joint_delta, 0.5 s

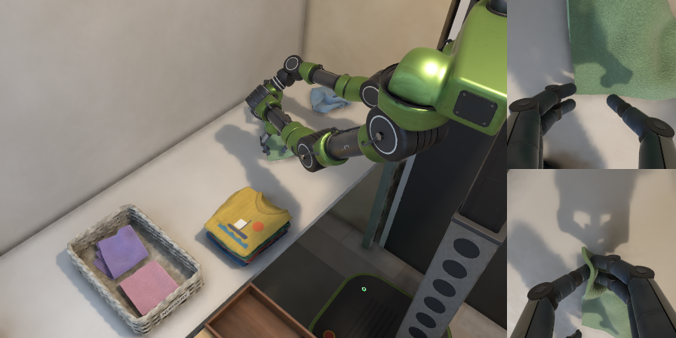R joints 3 35 49 51 -64 103, 724 -157 866, 11 18 -98, -52 -83 -21, 0, tips 0 -4 141, 12 7 144, -12 7 144. L joints -22 37 50 35 -102 68, 585 -47 866, 3 3 -100, -73 -68 -4, 39, tips 0 29 146, 12 -28 147, -12 -28 147. Torso joints 687. Base. Camera -140 978 2050, 44 -54 -72, -77 -64 1

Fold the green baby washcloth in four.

Rt500521487i500481490m500484492 L502505481516523518499t500500500i500500500m500500500 B500500500
